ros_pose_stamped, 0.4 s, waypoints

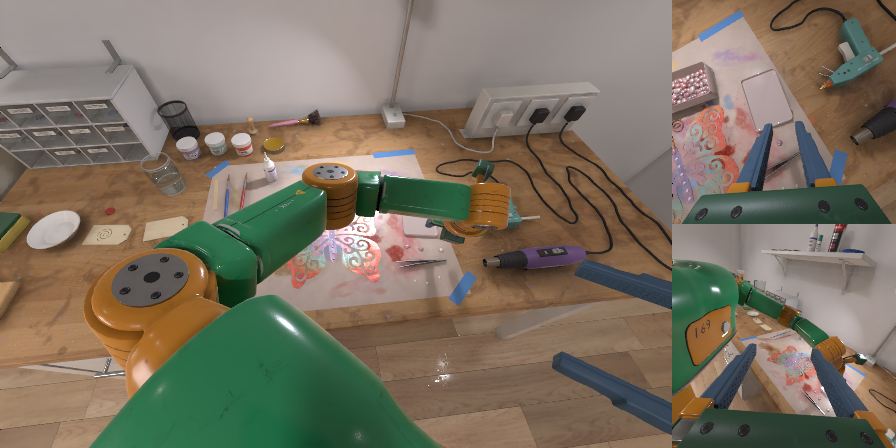R 285 -79 323, -6 97 -23, 99 8 7, 80. L 493 69 76, 43 19 -88, 33 -94 -4, 32. Camera 109 44 546, 44 36 -83, 63 -78 0
right_pose: {position: {x: 0.2849, y: -0.0792, z: 0.3228}, orientation: {x: -0.516, y: -0.590, z: -0.442, w: 0.437}}
right_gripper: {position: 0.0800}
left_pose: {position: {x: 0.4927, y: 0.0693, z: 0.0757}, orientation: {x: -0.956, y: -0.159, z: -0.237, w: 0.061}}
left_gripper: {position: 0.0324}

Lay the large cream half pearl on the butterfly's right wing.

right_pose: {position: {x: 0.2850, y: -0.0789, z: 0.3229}, orientation: {x: -0.515, y: -0.590, z: -0.443, w: 0.437}}
left_pose: {position: {x: 0.4978, y: 0.0461, z: 0.0544}, orientation: {x: -0.959, y: -0.183, z: -0.213, w: 0.041}}
